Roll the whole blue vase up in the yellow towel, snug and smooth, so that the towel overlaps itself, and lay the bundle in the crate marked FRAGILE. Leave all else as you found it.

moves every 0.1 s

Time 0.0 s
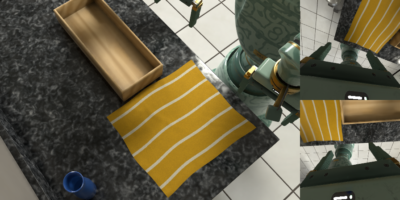C566 R512665387501600500425500566110e492633451 L562665318500600500425500566110e633624308

hold
B502502497
B506506489
R500500499 L500500499 B511512479
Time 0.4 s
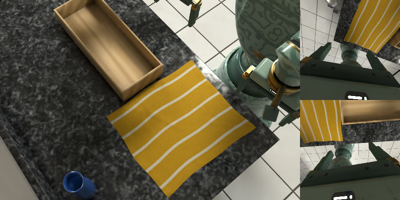C566 R512665387501600500427500568110e493633452 L560665318500600500426500568110e631624306

R500500499 B515517470
B518520464
B520521462
B520520462
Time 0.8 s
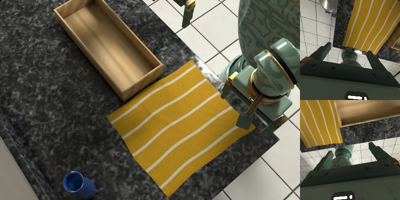C566 R509665387501600500435500576110e497633454 L549665313500600500434500575110e619624295

B517518466
B514515473
B509510483
B504504493
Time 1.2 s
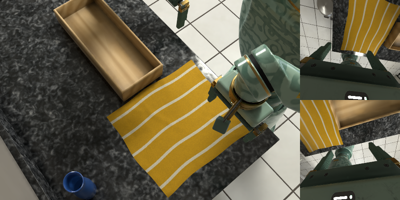C566 R507665388501600500440500580110e500633455 L541665310500600500440500580110e609624286

hold
hold
hold
L501500500
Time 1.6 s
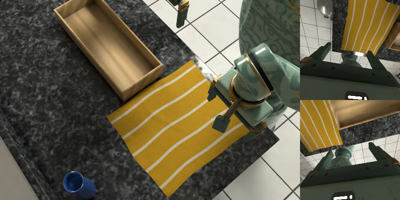C566 R507665388501600500440500580110e500633455 L541665311500600500440500580110e608624286

hold
hold
L500500500
R500506500e500503500 L500506500e501500501
R499515499e498511500 L499515499e500507500
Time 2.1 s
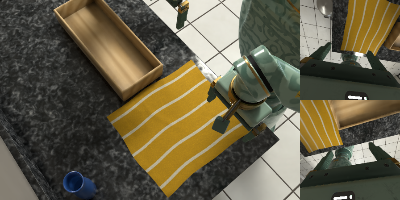C566 R507667388501600500440500580110e500633455 L541667311500600500440500580110e609624286

R499521499e496518499 L499521499e497518495
R499521500e496519500 L500522500e496524492
R501516501e496517500 L501516501e495525491
R503508502e498511500 L503507502e496518493
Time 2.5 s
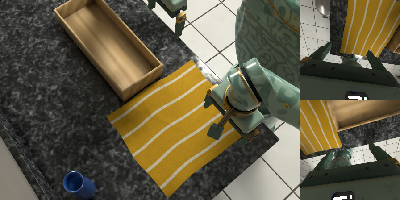C566 R506676388501600500440500580110e498642455 L541676311500600500440500580110e607634283

Le498509496
R502499501 L502499501
hold
L500500500
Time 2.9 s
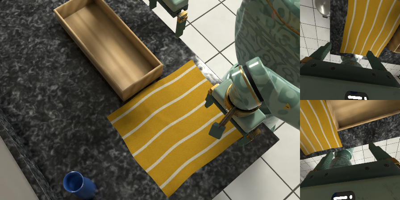C566 R507676388501600500440500580110e498642456 L542676311500600500440500580110e607636282

R500500500
R501500500500502500496 L498501499499504500500
R503501501500506500500 L494502497496511501500
R504503501500511500490 L488504494493519503500
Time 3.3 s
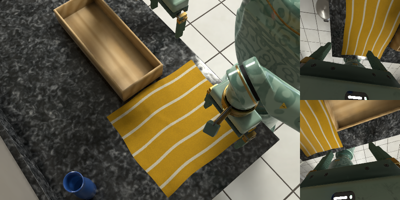C566 R507676388501600500445500584110e498642456 L539676310498600496450503586110e605637282

R505504500500516500500 L482506492490527504500
R507504500500519500483 L479508491488531504496
R508504500500521500500 L478508490487533504500
R508505501500521500492 L478507490487534504500
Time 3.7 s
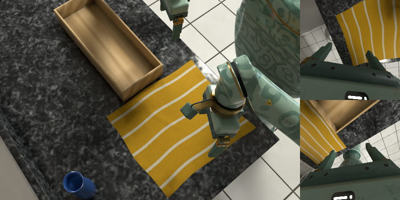C566 R510678388500600500473500596085e497644455 L530680305487597481495518598106e599644282

R508505501500520500500e499502500 L478507491487533505500e487530495
R507504500500520500493e497506499 L477507492487533505500e488534495
R507504500500521500500e497506498 L477506492487533504500e488537496
R508505500500521500493 L476507491487533503496e489537497
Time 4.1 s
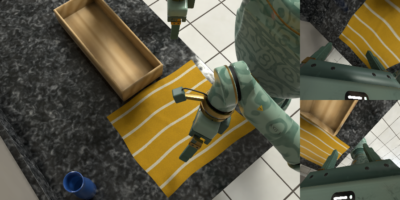C566 R513680388500600500504500600071e496646454 L520683301470592474541537583104e593658280

R508505500500521500500 L476507492485533503500e490538499
R508505501500520499493 L477507492483532503500
R508504501499520500500 L476507492482531503500
R507505501500521500493 L475508492480530502497
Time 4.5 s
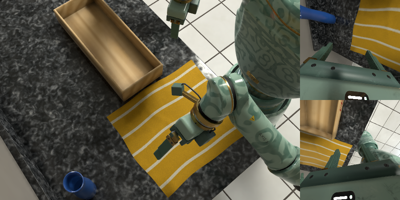C566 R517683388500600500535500593057e495648453 L509687297454583470571555543099e589675280

R507505500500521500500 L475508491478529501500
R508504500500521500492 L474508491476528501500
R508504501500520500500 L474508491475526502500
R508504501500520500494 L475508491474525502500
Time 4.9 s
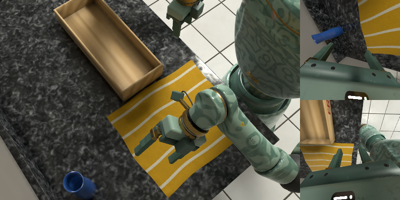C566 R520685388500600500563500578043e494650452 L498691292439571464578561489099e586689284

R507505500500519500500 L474507491472524502500
R506504500500516500497 L474507491471522502496
R505502500499512500500 L474508492470521503500
R503501500500507500500 L475508492470520503500
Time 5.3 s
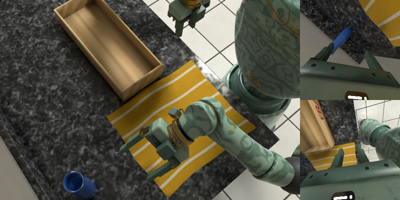C566 R522686388500600500579500562040e493651451 L486695288425552459565546440095e588693283

R501501501500503500500 L475508493470520503500
R501500501 L475508493470520503500
L475508494470520503500
L479506495474518503497
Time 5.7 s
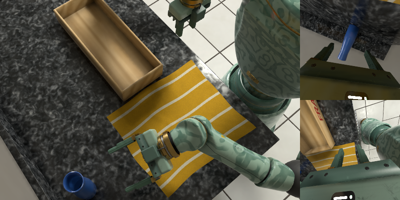C566 R522687388500600500580500561040e493652451 L475698285413532464542512410094e590694281

L485504496481513502500
L491503498489508501500
hold
hold
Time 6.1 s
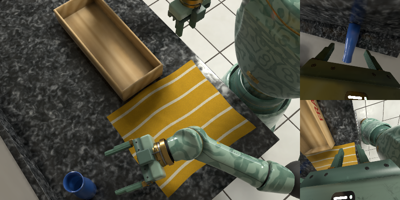C566 R522687388500600500580500561040e493652451 L471699284409526468533500406092e591693281

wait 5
L501498501
hold
hold
hold
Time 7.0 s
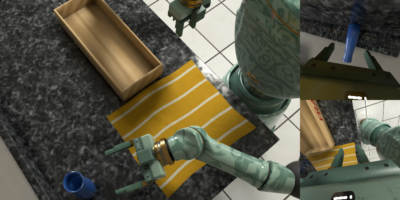C566 R522687388500600500580500561040e493652451 L472699284409526468533500406092e591693281

L489503494
L478507489500500501497
L471509487
L469509487500500500497
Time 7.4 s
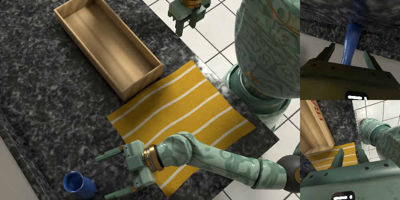C566 R522687388500600500580500561040e493652451 L463702280409526469533500405089e585692285

L471507489
L475507491
L479506492
L483505494
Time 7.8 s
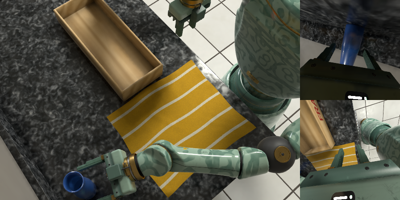C566 R522687388500600500580500561040e493651451 L452706275409526469533500405086e574688297

L490501497
L497498499500500500497
L500499500500500500497
L501499500500500500460
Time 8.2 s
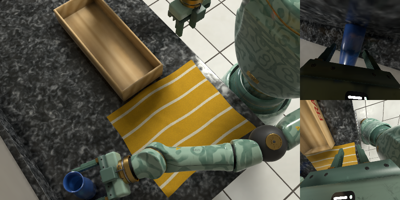C566 R522687388500600500579500561040e493652451 L449706274409526469532500405083e571687302

L501499501500500500460
L500499500500500500460
L500499500500500500490
L501499501499500500490
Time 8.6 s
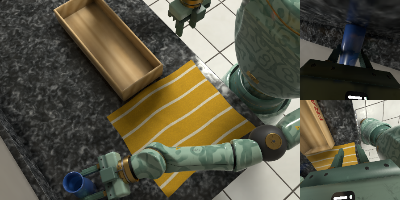C566 R522687388500600500580500561040e493652451 L449706274409526469532500405052e571687302

L501499501500500500490
hold
hold
hold
hold
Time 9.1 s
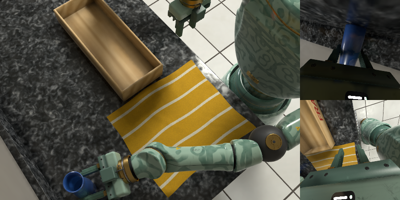C566 R522687388500600500580500561040e493652451 L449706274409526469533500405052e571687302

L504489503501498500500
L508477506504497499500
R501499500 L513467509507495498500
L517465513509492497500
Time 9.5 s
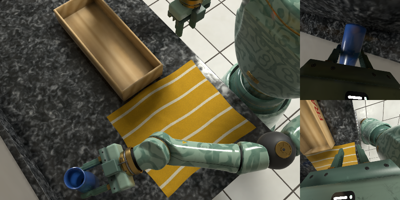C566 R522687388500600500580500561040e493652451 L453696277412531465539507408052e574684297

L524475518515486495500
L531487523522481493500
L535499526525479492500e499496501
L535506527525479492500e497497504
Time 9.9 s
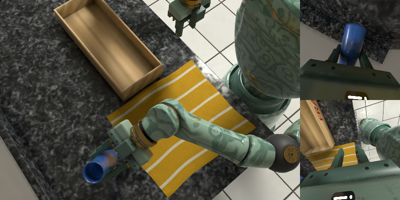C566 R522687388500600500580500561040e493651451 L466692288427552456564529429052e575681295

L535509528525478491500
L535510528526478491500
L535509530526478491500
L536508530526478491500
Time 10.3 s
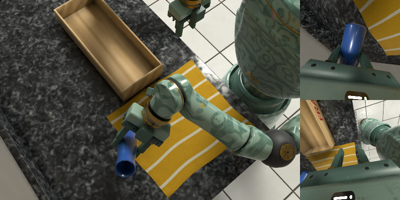C566 R522687388500600500580500561040e493652451 L482696300448576461585541468052e573681298

L536508531526478491500
L535509531526478490500
L535509532526478490500
L535507533526478491500
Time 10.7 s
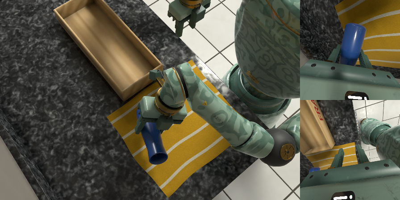C566 R522687388500600500580500561040e493651451 L497700314469593481593534513052e573681298

L535506533526478491500
L535507534526479491500
L533511532525480491500
L530516529522482492500
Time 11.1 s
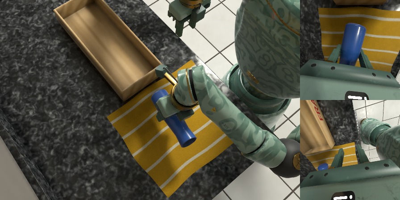C566 R522687388500600500580500561040e493652451 L511704328481598508585512550052e578679291

L524522523516488494500
L517526517509493496500
L511525512506496498500
L508522508504497499500
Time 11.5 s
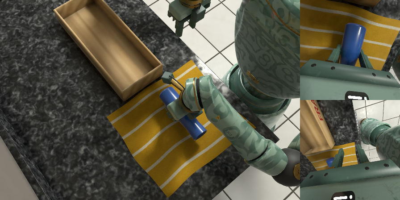C566 R522687388500600500580500561040e493652451 L517715335484597520580501560052e582688287

L505515504
L502509502
L501504501
hold
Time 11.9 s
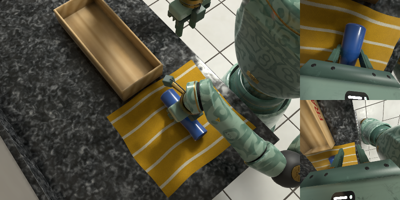C566 R522687388500600500580500561040e493651451 L518719335484597520580500561052e583692287

hold
L500501500
L500502500
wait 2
L500503500500500499527
hold
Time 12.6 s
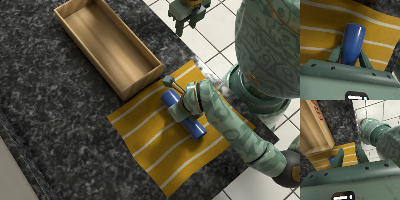C566 R522687388500600500579500561040e493652451 L518720335484597521580500561064e583692287

hold
hold
L501498501
L501496500
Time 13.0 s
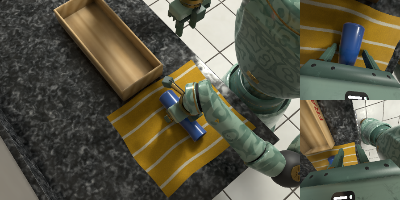C566 R522687388500600500580500561040e493651451 L518720335485597521580500561079e583692287

L501492500
L501483500
R501500500 L502474500499500500495
R503505497 L510466500e500474496
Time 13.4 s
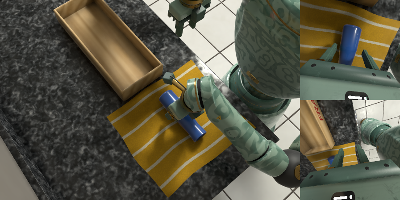C566 R522687388500600500580500561040e493652451 L518713335485597520580500561074e583686287

R507511494500500500494 L521464498498500498486e506470491
R511517489 L538477496495500496500e515472484
R514523485500500500496 L553494494493500495486e524479478
R516527483 L560502493493500494500e529482477
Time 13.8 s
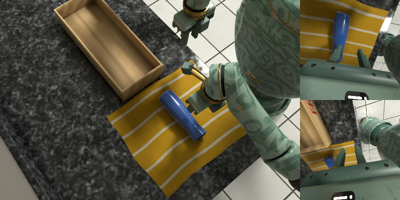C566 R527696382500600500579500561030e491656441 L537703334489599512579501561046e592673278

R517529482500500499497 L562504493493500493485e529482480
R516530483 L561504494493500493500e529481483
R513530486 L558506494493500494494e527484486
R508528492 L546516495494500495500e520498489
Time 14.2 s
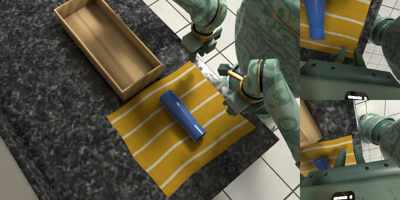C566 R533708376501600501580499561027e489662432 L559705332496600503579501561025e602668272

R504525497 L530527497496500496500
R501520499 L515529499
R500514500 L505524501
R501507501 L502514501
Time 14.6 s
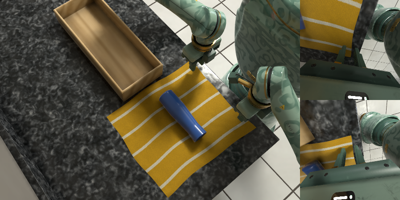C566 R534717375501600500580499561027e489668431 L567717331500600500579501561025e605674270

hold
hold
hold
R499504498 L501504497
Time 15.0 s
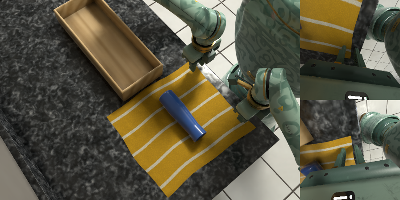C566 R534718375501600500579499561027e489668431 L568718331500600500579500561025e605675270

R498509497 L503508495
R499509498 L503509496
R500507500 L501507499
R501504500 L500504501
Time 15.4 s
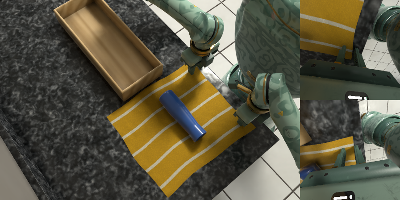C566 R533721374501600500579499561027e488670430 L568721329500600500579501561025e607678269

hold
R501500500500500500497
hold
hold
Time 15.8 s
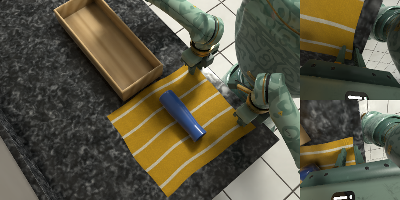C566 R533722374501600500580499561024e488670430 L568721329500600499579501561025e607679269

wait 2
R500502500 L501502501
R500503500 L501503501
R500503501500500500503 L501504500
hold
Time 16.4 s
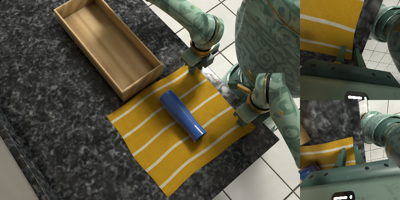C566 R533722374500600500579500561027e488670430 L568722329499600499579501561026e607679269

R500503500
R500503500500500500497
hold
hold
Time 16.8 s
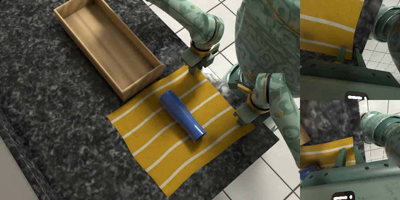C566 R533722374500600500579500561024e488670430 L568722329499600499579501561026e607679269

R499503499500500500494 L499503500501500499494
R497503498500500500490 L498503499501500499487
R497503498 L498503498
R496503498500500500493 L497503497500500499493
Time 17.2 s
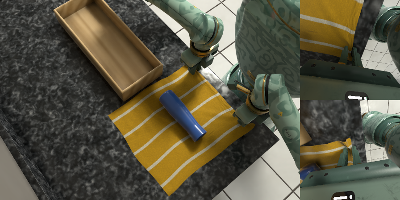C566 R533722374500600500579500561005e488670430 L567721329499600500579501561005e607679269

R496503497 L497503497
R496503498500500500495 L497503497
R496503498 L497503497
R496503498 L497503497500500500495
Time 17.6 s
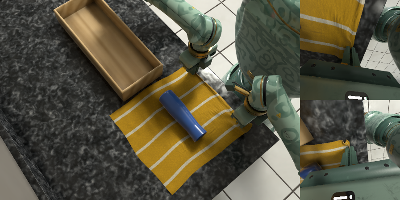C566 R531722373500600500579500561002e488670430 L566721328500600500579500561004e607679269

hold
L499503498
hold
hold
R496495498 L496495497
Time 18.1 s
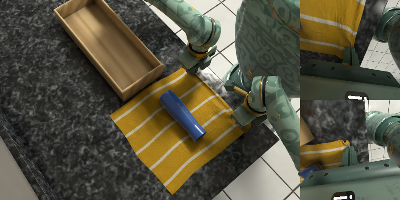C566 R531722372500600500579500561002e488670430 L566721328500600500580500561001e607679269

R493487495 L493487494e498492501
R491477492 L490476493e496484503
R489470490 L487468492e496477503
R486468488 L483467490499500500500e496477503
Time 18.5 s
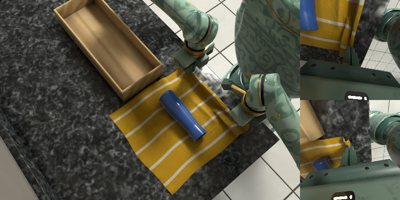C566 R527712369500600500579500561002e489664429 L561712325500600500579500561001e606673270

R483471485 L480470487
R479474483 L477474484
R476478481 L474478481500500500500
R473483480 L472482480
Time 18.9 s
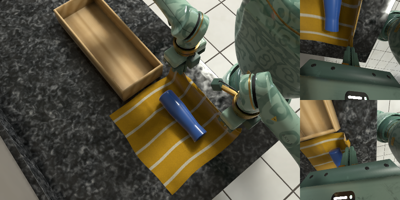C566 R518701361501600500579499561002e491656427 L551700317500600500580500561001e604665272

R472488479 L471488479
R471496478 L470496478e490497506
R471504478 L470504477
R474511480 L472511480
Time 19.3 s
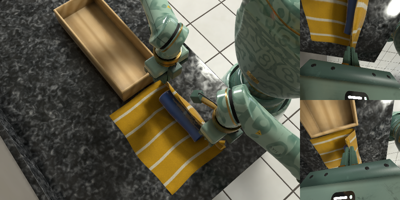C566 R505699352501600500579499561002e493654421 L538697308501600500580499561001e599663275

R478515483 L477517483
R484518488 L484520488
R490520492 L490521493
R495521496 L494522497
